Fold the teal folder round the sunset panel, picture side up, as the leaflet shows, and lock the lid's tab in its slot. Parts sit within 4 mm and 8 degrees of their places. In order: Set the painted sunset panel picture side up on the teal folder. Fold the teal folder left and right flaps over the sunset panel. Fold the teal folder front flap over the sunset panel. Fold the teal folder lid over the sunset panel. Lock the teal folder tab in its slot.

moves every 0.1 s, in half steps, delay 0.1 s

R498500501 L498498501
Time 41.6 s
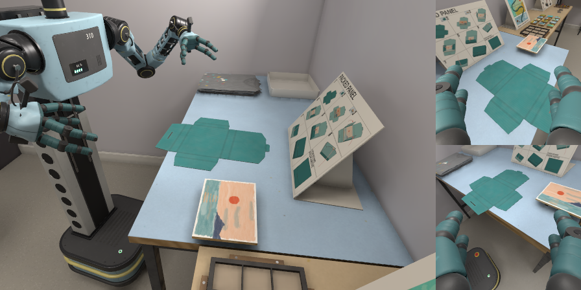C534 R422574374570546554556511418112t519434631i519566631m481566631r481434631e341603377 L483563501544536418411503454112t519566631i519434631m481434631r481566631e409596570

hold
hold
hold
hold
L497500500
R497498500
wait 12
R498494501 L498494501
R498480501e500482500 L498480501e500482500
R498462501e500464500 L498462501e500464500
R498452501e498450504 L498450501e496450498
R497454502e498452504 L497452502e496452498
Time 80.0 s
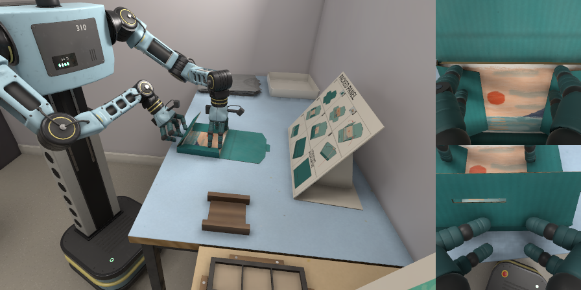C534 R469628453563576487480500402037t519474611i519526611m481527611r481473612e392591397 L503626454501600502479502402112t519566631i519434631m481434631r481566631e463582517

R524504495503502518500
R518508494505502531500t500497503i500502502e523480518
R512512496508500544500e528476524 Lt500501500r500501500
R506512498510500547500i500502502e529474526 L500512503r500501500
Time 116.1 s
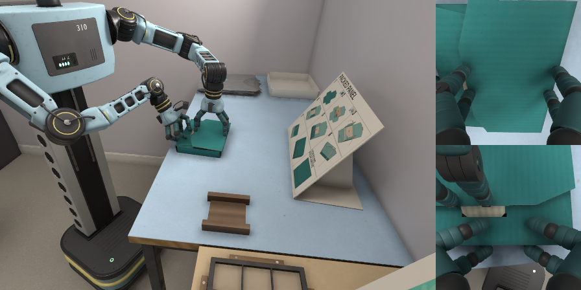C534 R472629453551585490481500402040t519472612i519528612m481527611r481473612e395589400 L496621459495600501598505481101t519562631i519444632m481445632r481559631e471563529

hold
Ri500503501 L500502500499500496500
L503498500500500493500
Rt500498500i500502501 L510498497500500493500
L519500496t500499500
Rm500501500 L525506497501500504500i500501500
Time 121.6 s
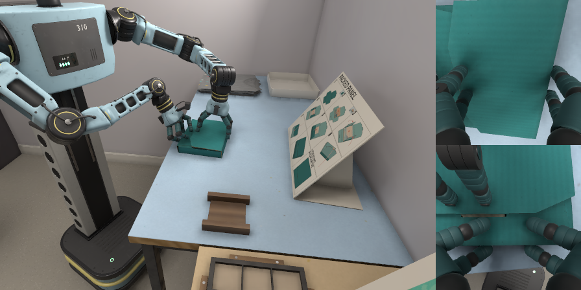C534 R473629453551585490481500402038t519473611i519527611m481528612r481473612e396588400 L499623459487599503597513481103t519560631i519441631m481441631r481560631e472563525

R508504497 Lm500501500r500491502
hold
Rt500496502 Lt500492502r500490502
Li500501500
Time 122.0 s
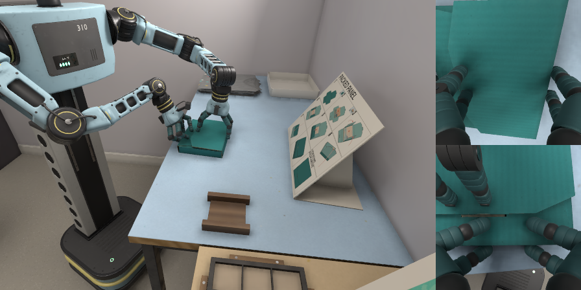C534 R473629453551586491481500402038t519473611i519527611m481528612r481473612e396588400 L499623459487599503597513481103t518560631i519441631m481441631r481560631e472563525

hold
Lr500489502
hold
Lt500491502
Ri500503503
R508504497m500501500 L490502500r500488502
Rt500495503
R509506496
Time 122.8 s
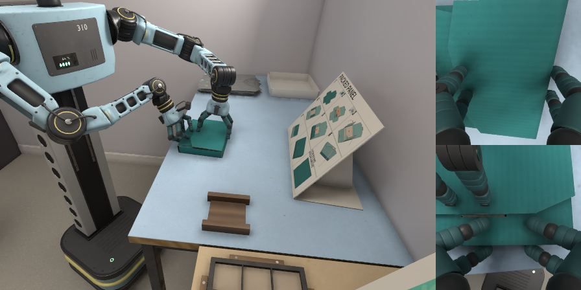C534 R474629453551586490481500402038t519473611i519527612m481528612r481473612e396588400 L499623459487599503597513481102t519560631i519441631m481441631r481560631e472563525

Ri500504502
Rt500495502i500504502 Lt499490502r500487502
hold
Lt499489502r500486503
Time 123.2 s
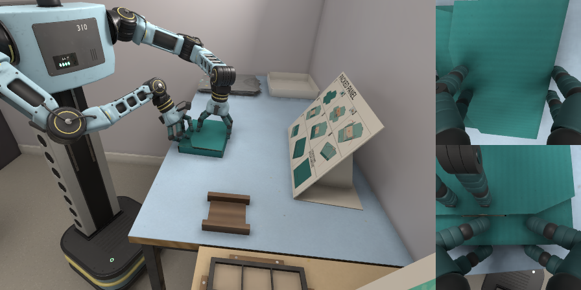C534 R474629453551586491482500402038t519473612i519527612m481527612r481472612e396588400 L499623459487599503597513481103t519560631i519441631m481441631r481561630e472563525

Lt500489502
Lt500488502r500485503
R508506497
L490502500
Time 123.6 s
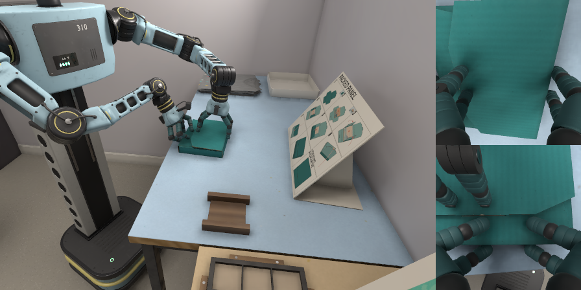C534 R474629453551586491482500402038t519472612i519527612m481527612r481472612e396588400 L499623459487599503597513481102t519560631i519441631m481441631r481560630e472563525

L490502500499500498500t500488503i500499500r500484503
L488504501499500496500
L487506500497500492500
Ri500504502 L487506500498502491500t500487502r500484503
L487506500
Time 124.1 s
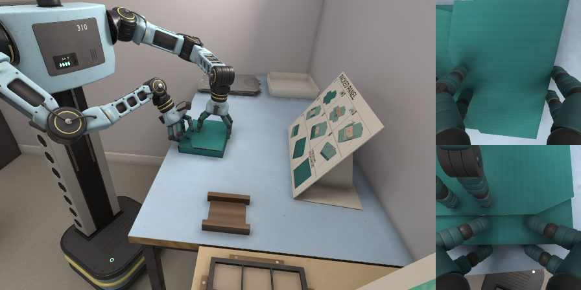C534 R474629453551586491482500402039t519472612i519527612m481527612r481472612e396588400 L499623459490599502598511481103t519560631i519441631m481441631r481560631e472563526

L487506500499502496500r500483503
hold
Lt499487503i500501501m500500501
Rr500499500
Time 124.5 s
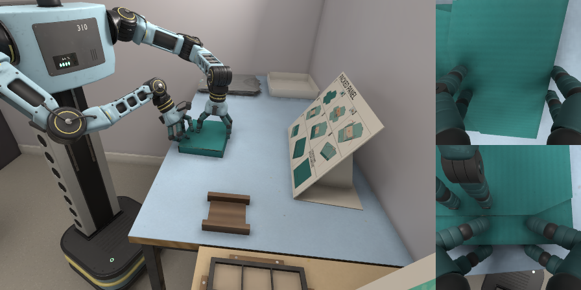C534 R474629453551586491482500402039t519472612i519527612m481528612r481473612e396588400 L499624459492600501598508481103t519559631i519440631m481441631r481560631e472563527

Ri500505501 Lr500483504
Li500501500
Lt500486503r500482504
R505506496 L492504499m500501500r500482503
R502506499m500501499 L496504498i500502500
R499506498 L499504498
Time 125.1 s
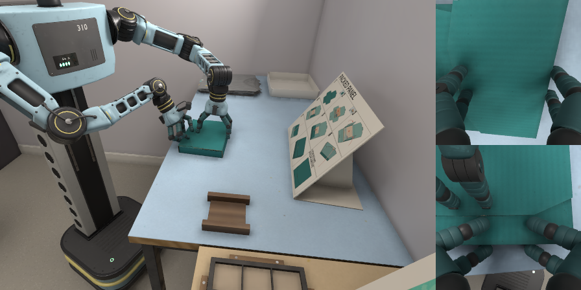C534 R474629453551586491482500402039t519473612i519527612m481528612r481473612e396588400 L499624459492600501598508481103t519559631i519440631m481441631r481560631e472563527

R496504498t500496501 L500500497501502502500
R494504499m500501500r500499500 L503488498
R494502499 L506474495t500490501m500504501
Ri500504501 L509462496500500500500r500488501
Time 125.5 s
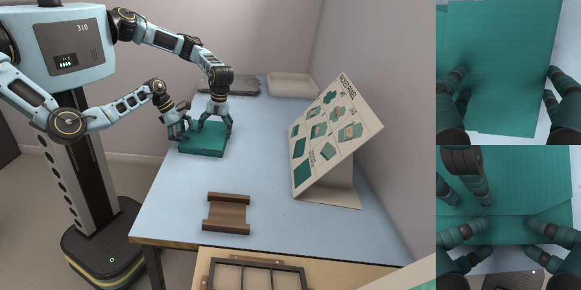C534 R474629453551586491482500402039t519472612i519528612m481527611r481473612e396589400 L500624459492600502598508481098t519554633i519441631m481439631r481555632e472563527

R496502498 L509458496i500500501m500501500
L506468498i500499500
Rt500497501i500503501 L503480498t500507499m500499500r500506499
Rr500500501 Lt500511498r500513498
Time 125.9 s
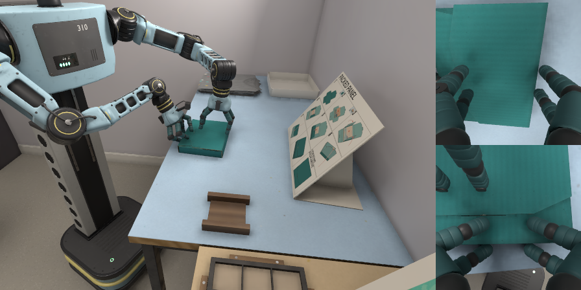C534 R473629453551585490481500402040t519472612i519528612m481527611r481473612e395589400 L502618458492600502598508481089t519547633i519442631m481442631r481544633e473562526

Rr500500501 Lt500511498r500514498
Rr500501500
Rt500498500r500500499
R493496500t501484512i500519515m500514515r500485514 L497492510498506497500t500508500i500493500m500493500r500509499
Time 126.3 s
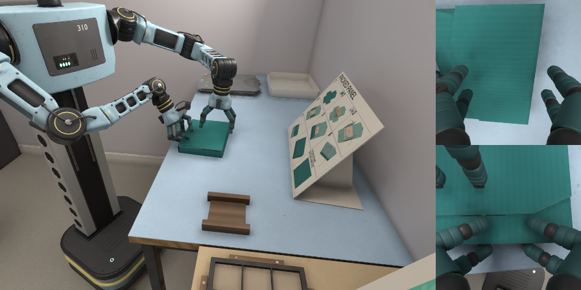C534 R473629453551586490481500402040t519472612i519528612m481527611r481473612e395589400 L502617458492600502598509481101t519558631i519441631m481441631r481557632e473561526

R482484503t502476520i500526520m500518520r500482519 L495482524491516492500
R476470501t502480519i500525519r500482518 L494468542485528484500
R475466496502500503500t501492511i500518512m500511510r500487511 L494460559479538478500r500503500
R474454485508500504500t499501503i500512505m500504503r500496504e495500474 L492450570477546475500
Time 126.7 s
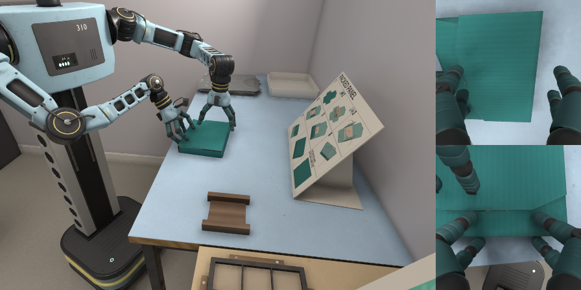C534 R471625454552585490481500402072t520451630i519540630m481542628r481458628e395588400 L502615461496600498597504474112t519566631i519435631m481435631r481565631e472560531

R469436475515500504500t498504499i500502501r500499500e494500462 L487444577474550472500
R465424466520500503500i500495498r500502499e488500454 L484438579473552470500
R463422457524500505500t499501498i500494497e483502450 L482438580473552470500
R467424452526500505500 L487442577473552470500
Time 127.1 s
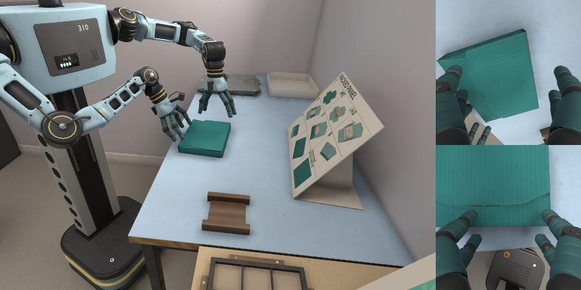C534 R468617450550587496481506402080t519454632i519550634m481546631r481454632e394589395 L501607472508598484586485451112t519566631i519434631m481434631r481566631e463550550

R470428450528498507500t500500499 L489446573475548473500
R473434453525498507500 L492454563478542477500
R477444460521498504500 L493460555482534479500
R483460470515500504500 L494472539486524485500
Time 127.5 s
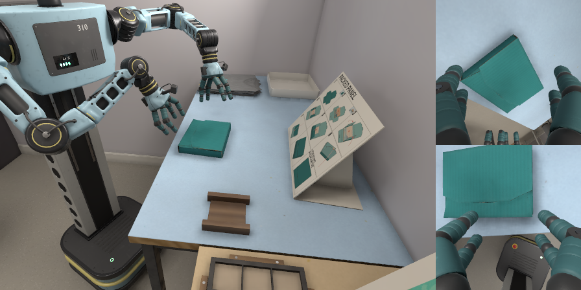C534 R463605444547588509481520404075t518454631i519546631m481546631r481454631e390590387 L500598483517593467566465434112t519566631i519434631m481434631r481566631e449535564

R488476484 L498482524491514492500
hold
R496496498
hold
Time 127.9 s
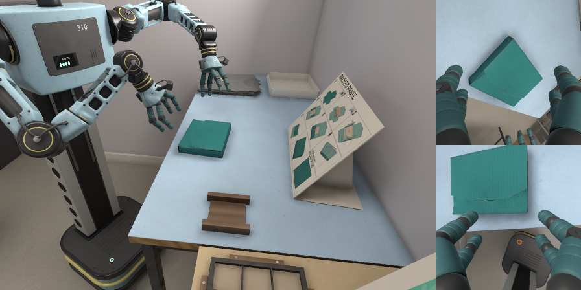C534 R461600440546588515481526405075t518454631i519546631m481546631r481455631e389590385 L499595488519590460556456429112t519566631i519434631m481434631r481566631e441528568

hold
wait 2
L494500499
L493500498
hold
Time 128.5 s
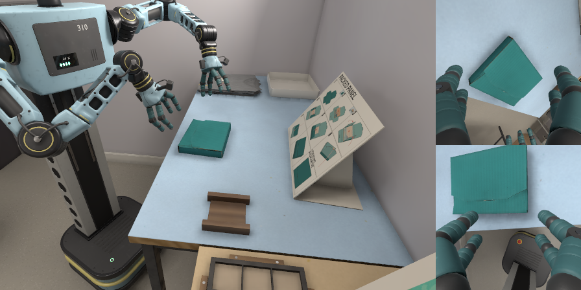C534 R461600440546588515481526405075t518454631i519546631m481546631r481455631e389590385 L499595488518589459556456430112t519566631i519434631m481434631r481566631e441528568

hold
hold
L497498500
hold
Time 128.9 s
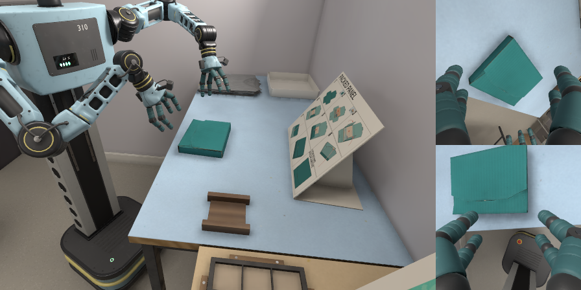C534 R461600440546588515481526405075t518454631i519546631m481546631r481455631e389590385 L499595488518589459556456430112t519566631i519434631m481434631r481566631e441528568

hold
hold
hold
hold
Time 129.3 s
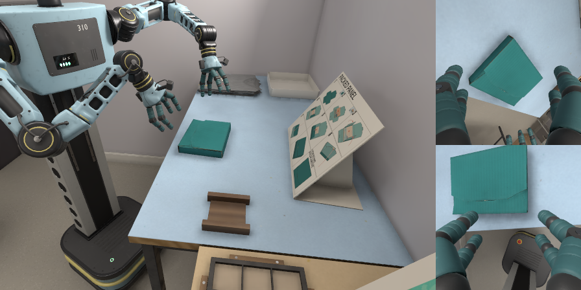C534 R461600440546588515481526405075t518454631i519546631m481546631r481455631e389590385 L499595488518589459556456429112t519566631i519434631m481434631r481566631e441528568

hold
hold
hold
hold
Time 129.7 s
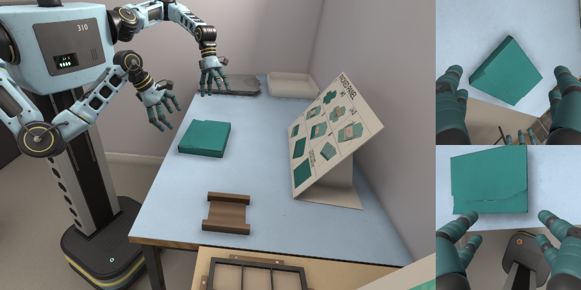C534 R461600440546588515481526405075t518454631i519546631m481546631r481455631e389590385 L499595488518589459556456430112t519566631i519434631m481434631r481566631e441528568

done
